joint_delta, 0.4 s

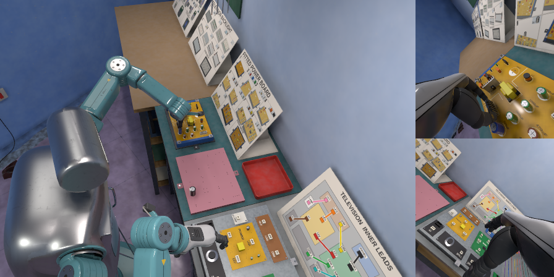R joints 137 65 -73 130 98 -101 65, 403 -252 1120, 0 0 -100, 100 0 0, 96, tips 15 -12 123, 21 106 124, 4 106 125. L joints 132 56 -125 112 77 -106 142, 482 398 909, 0 3 -100, 3 -100 -3, 17, tips 16 -24 124, 15 -69 125, 6 -44 63. Torso joints 196. Base. Camera 317 -536 1916, 20 61 -76, 96 -28 3

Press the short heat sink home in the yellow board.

R500500500500500500499500 L499499500500500501501507t500505500i500497499m500500500 B500500500
